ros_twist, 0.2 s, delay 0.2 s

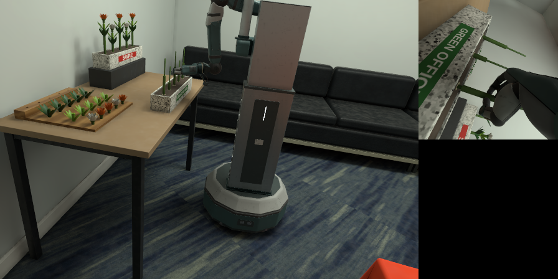R -61 532 907, 33 89 -30, -89 41 22, 3, tips 18 34 106, 18 60 107, 6 44 66. Base. Camera -1659 235 1281, 90 3 -43, 8 -99 11

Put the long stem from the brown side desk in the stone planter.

twist: {linear: {x: 0.000, y: 0.001, z: -0.035}, angular: {x: 0.00, y: 0.00, z: 0.00}}
gripper: {position: 0.004}
thumb: {thumb_x: 0.000, thumb_y: -0.014, thumb_z: 0.002}
index: {index_x: 0.000, index_y: 0.010, index_z: 0.002}
middle: {middle_x: 0.000, middle_y: 0.000, middle_z: 0.000}
cmd_vel: {linear: {x: 0.000, y: 0.000}, angular: {z: 0.00}}
